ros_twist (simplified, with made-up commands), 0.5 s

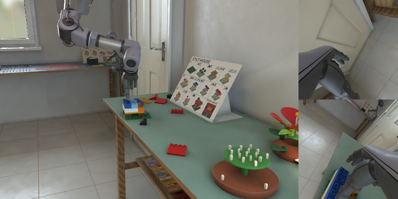R 290 -470 104, -1 0 -100, -10 100 0, 85, tips 15 -3 124, 25 97 126, 5 97 125, -11 40 66, -27 37 59. L 218 358 152, -47 26 -85, -88 -3 48, 96, tips 15 12 123, 26 -105 124, 5 -106 125, -16 -106 122, -39 -101 104. Base. Camera 254 -1756 428, 11 96 -26, 99 -12 0

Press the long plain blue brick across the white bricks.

right_twist: {linear: {x: -0.005, y: 0.048, z: -0.029}, angular: {x: -0.01, y: -0.02, z: 0.00}}
right_gripper: {position: 0.074}
right_thumb: {thumb_x: 0.000, thumb_y: -0.003, thumb_z: 0.000}
right_index: {index_x: 0.000, index_y: -0.006, index_z: 0.000}
right_middle: {middle_x: 0.000, middle_y: -0.002, middle_z: 0.000}
right_ring: {ring_x: 0.001, ring_y: 0.002, ring_z: 0.001}
right_little: {little_x: -0.001, little_y: 0.000, little_z: 0.002}
left_twist: {linear: {x: 0.000, y: 0.000, z: 0.000}, angular: {x: 0.00, y: 0.00, z: 0.00}}
left_gripper: {position: 0.096}
left_thumb: {thumb_x: 0.000, thumb_y: 0.000, thumb_z: 0.000}
left_index: {index_x: 0.000, index_y: 0.000, index_z: 0.000}
left_middle: {middle_x: 0.000, middle_y: 0.000, middle_z: 0.000}
left_ring: {ring_x: 0.000, ring_y: 0.000, ring_z: 0.000}
left_little: {little_x: 0.000, little_y: 0.000, little_z: 0.000}
cmd_vel: {linear: {x: 0.000, y: 0.000}, angular: {z: 0.000}}
